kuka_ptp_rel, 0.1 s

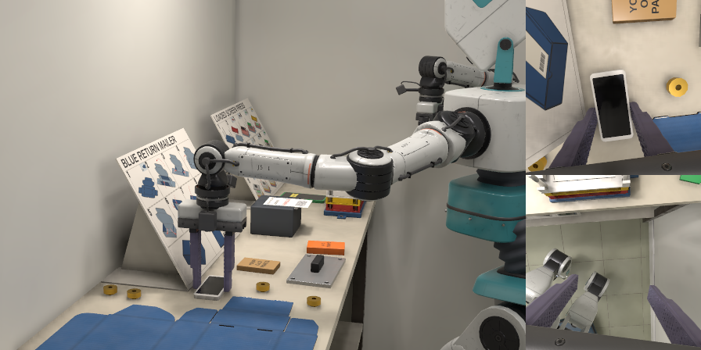R joints 100 35 -79 118 -74 101 -117, 350 -111 149, 0 0 -100, 39 -92 0, 110. L joints 123 103 -115 67 81 -94 -88, 248 733 17, 0 0 -100, -81 -59 0, 52. Torso joints 269. Base. Camera -861 1591 561, 73 -65 -22, -66 -75 1

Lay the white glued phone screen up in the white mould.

R: PTP_REL {A1 0.10, A2 0.10, A3 0.11, A4 0.01, A5 0.15, A6 0.08, A7 -0.04}
L: PTP_REL {A1 3.09, A2 0.16, A3 1.07, A4 0.60, A5 -2.21, A6 -3.54, A7 0.11}
L: GRIP(45.2)
SET_torso({t1 -1.1})
